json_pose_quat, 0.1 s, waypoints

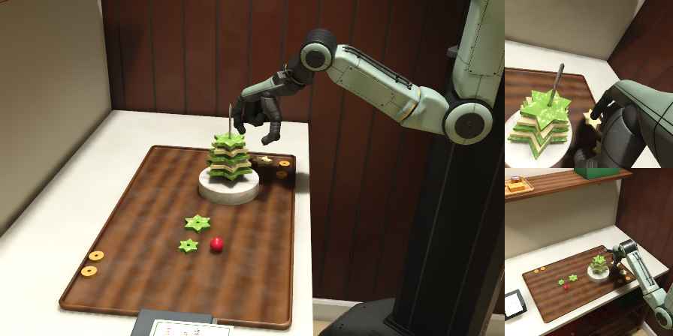R 330 -374 118, 16 1 -99, 0 -100 -1, 37, tips 20 18 137, 20 94 138, 8 53 90, -14 48 80. Base. Camera 1125 385 624, -64 -61 -47, -70 71 4
{"arm": {"position": [0.330, -0.374, 0.118], "rotation": [0.003, -0.997, 0.001, -0.079], "gripper": 0.037, "thumb": [0.020, 0.018, 0.137], "index": [0.020, 0.094, 0.138], "middle": [0.008, 0.053, 0.090], "ring": [-0.014, 0.048, 0.080]}, "base": [0.000, 0.000, 0.000]}

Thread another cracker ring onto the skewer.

{"arm": {"position": [0.312, -0.364, 0.096], "rotation": [-0.003, -0.994, 0.081, -0.067], "thumb": [0.020, 0.017, 0.137], "index": [0.021, 0.094, 0.138], "middle": [0.008, 0.053, 0.089], "ring": [-0.014, 0.048, 0.079]}, "base": [0.000, 0.000, 0.001]}
